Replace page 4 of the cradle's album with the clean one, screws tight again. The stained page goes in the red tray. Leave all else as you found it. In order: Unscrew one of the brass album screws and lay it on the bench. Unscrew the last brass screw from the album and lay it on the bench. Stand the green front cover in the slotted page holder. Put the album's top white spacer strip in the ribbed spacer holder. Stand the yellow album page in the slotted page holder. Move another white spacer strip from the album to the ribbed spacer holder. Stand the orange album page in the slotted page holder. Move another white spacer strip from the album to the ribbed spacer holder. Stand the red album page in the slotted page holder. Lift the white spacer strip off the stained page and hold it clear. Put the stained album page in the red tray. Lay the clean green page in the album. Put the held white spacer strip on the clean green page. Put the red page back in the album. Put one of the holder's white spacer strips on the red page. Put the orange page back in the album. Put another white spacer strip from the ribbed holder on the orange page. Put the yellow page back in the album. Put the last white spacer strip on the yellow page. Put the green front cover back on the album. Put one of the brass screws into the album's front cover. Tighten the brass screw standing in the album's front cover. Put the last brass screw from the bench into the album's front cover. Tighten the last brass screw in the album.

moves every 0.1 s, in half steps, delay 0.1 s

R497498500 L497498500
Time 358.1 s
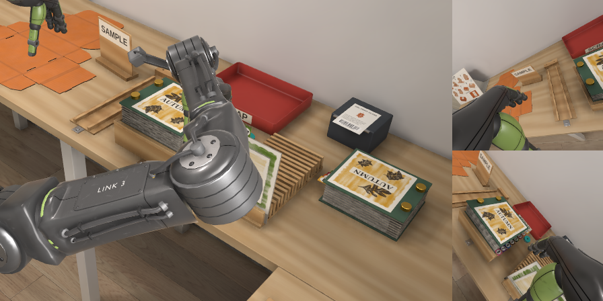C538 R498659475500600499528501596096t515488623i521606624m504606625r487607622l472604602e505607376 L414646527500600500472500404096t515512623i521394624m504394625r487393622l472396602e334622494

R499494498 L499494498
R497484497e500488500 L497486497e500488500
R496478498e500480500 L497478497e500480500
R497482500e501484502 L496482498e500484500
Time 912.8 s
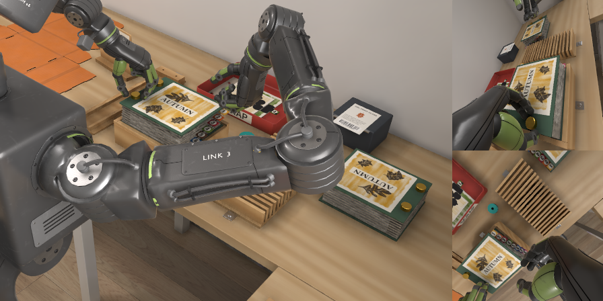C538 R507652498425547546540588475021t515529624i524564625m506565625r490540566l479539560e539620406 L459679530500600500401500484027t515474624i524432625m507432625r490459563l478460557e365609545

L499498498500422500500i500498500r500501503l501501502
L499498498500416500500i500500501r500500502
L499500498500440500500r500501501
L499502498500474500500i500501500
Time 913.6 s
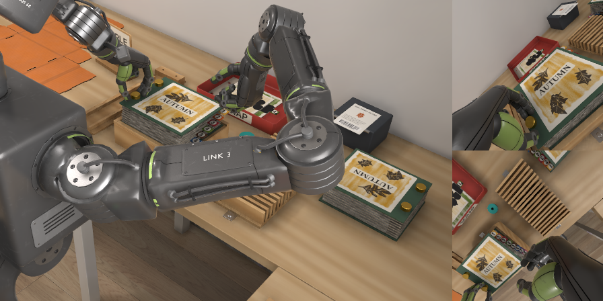C538 R507652498425547546540588475021t515529624i524564625m506565625r490540566l479539560e539620406 L460679530500600500428500430027t515474624i524432625m507432625r490460566l479461559e375607545

L497500503t500498500i500503500m500503500
L497498503t500495500i500505500m500505500
L497500503t501488497i499505499m499505498r500500499l500500499
Lt502475492i498512497m499511496r500500497l500500497
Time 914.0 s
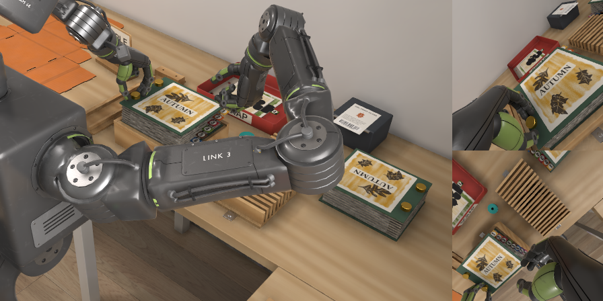C538 R507652498425547546540588475021t515529624i524564625m506565625r490540566l479539560e539620406 L460679531500600500428500430021t515471624i524436625m507436625r490460566l479461559e375607545

Lt503468486i498516494m499515493l501500497
L497502500m500512495r500500497
Lm500513495r500500497l501499498
Li497515495l500500498
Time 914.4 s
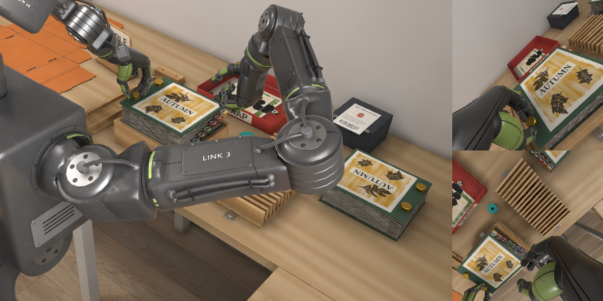C538 R507652498425547546540588475021t515529624i524564625m506565625r490540566l479539560e539620406 L459679531500600500428500430013t516466623i524438624m506439623r490460562l479461556e375607545

L500502500500506500500r500500497l500500498
L500502500500514500500t503471487m499513494r500500497l500500498
L499504498500524500500
L499504498500532500500r500499498l500499498
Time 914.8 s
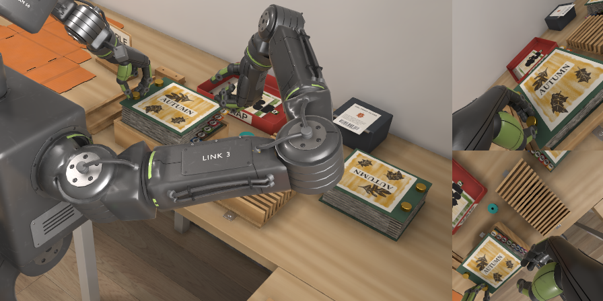C538 R507652498425547546540588475021t515529624i524564625m506565625r490540566l479539560e539620406 L459679531500600501424501435012t516466623i524438625m506440624r490460559l479460554e372608545

L499502498498536501500e471510503
L499502498497536500500
L499502498499536498500i498516494m500510495r499499499l500499499
L500502497500536500500
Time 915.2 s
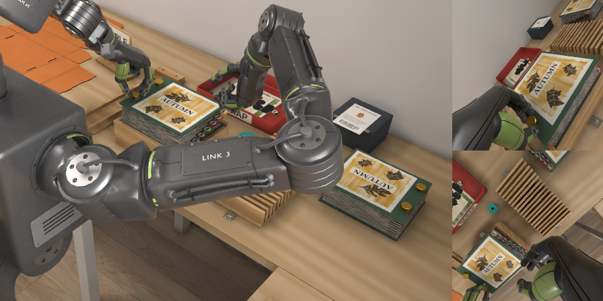C538 R507652498425547546540588475021t515529624i524564625m506565625r490540566l479539560e539620406 L459679531500600500410500456012t520466623i523438625m505441623r491459558l479460552e366611546

L500502497500524500500t497471486l500499499
Lt496471487r500499499
hold
hold
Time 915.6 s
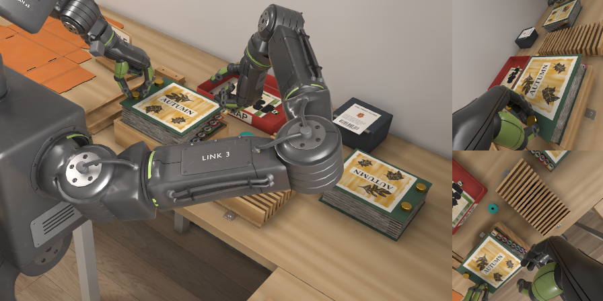C538 R507652498425547546540588475021t515529624i524564625m506565625r490540566l479539560e539620406 L459679531501600501405501468011t521465623i524438625m505442623r490458557l478458551e365612546

L500502497498508501500t494472487r500499499
L500502497498514501500
L500502497500516500500
L500502497500514500500e497500500
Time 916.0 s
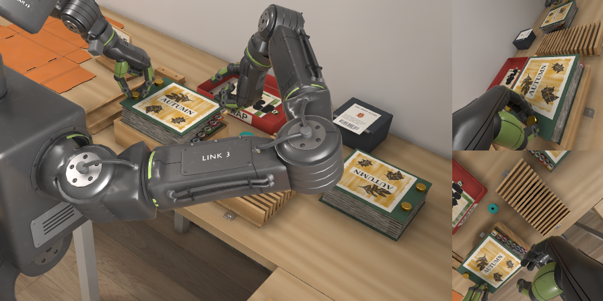C538 R507652498425547546540588475021t515529624i524564625m506565625r490540566l479539560e539620406 L459679531500600500404500473011t520465623i524438625m505442623r490457556l478458551e364613547

Lt493472487
hold
hold
L500502497500516500500
